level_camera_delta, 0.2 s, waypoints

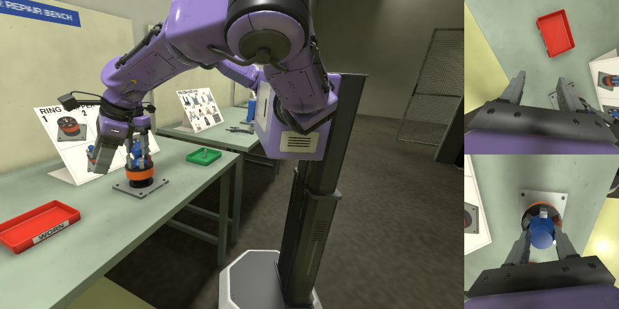R -317 289 707, 0 100 0, 98 0 -17, 47. L -306 226 476, -41 91 -2, -50 -21 84, 60. Base. Camera 432, 2 38 93, 100 -6 0

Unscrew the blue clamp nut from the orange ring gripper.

R499499501500501500460 L500500500 B500500500
